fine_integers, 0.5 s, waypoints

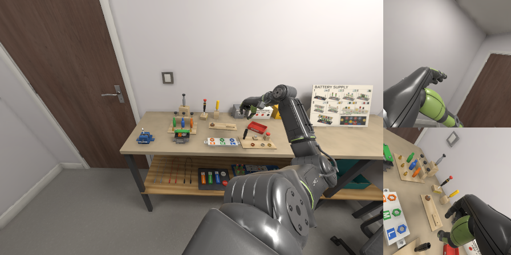R 210 -748 1041, 16 -21 -97, 93 -30 22, 18, tips 15 24 125, 15 70 125, 6 44 74, -10 40 66, -21 39 60. L 411 271 1335, 78 -61 -16, -61 -68 -41, 96, tips 15 12 123, 21 -106 124, 4 -106 125, -13 -107 122, -28 -104 102. Base. Head -53 35. Camera 72 -71 1393, 49 -65 -57, -80 -60 0
20998,-74835,104149,23440,16712,111,1812,1519,2361,12473,1498,6993,12528,614,4353,7435,-994,4018,6607,-2091,3939,5956,41052,27132,133529,19522,-11820,19249,9600,1502,1195,12310,2112,-10564,12424,399,-10618,12530,-1257,-10691,12154,-2816,-10436,10223,0,0,0,-9234,6110

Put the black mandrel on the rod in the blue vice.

18469,-77574,96773,24716,19202,135,1817,1535,2345,12477,1423,7015,12560,605,4329,7471,-1005,4006,6651,-2059,3940,5960,41073,27109,133529,19528,-11807,19242,9600,1501,1195,12310,2112,-10563,12425,399,-10616,12531,-1257,-10692,12153,-2816,-10436,10223,-6,14,1,-9213,6110
